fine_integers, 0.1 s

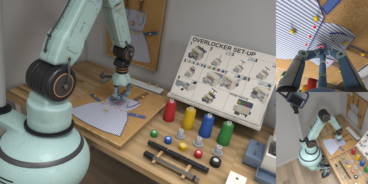R 364 -19 33, 1 3 -100, 100 -3 1, 0, tips 0 -4 143, 5 7 145, -3 4 144. Base. Camera -525 -574 668, 78 40 -49, 50 -86 9
36414,-1915,3332,-22443,-21807,-453,0,0,-441,14314,503,704,14469,-265,426,14355,0,0,0

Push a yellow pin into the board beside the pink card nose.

36419,-1909,3250,-22443,-21807,-458,2490,0,1445,13036,-1964,-1191,12098,2043,-1169,12103,6,-1,0
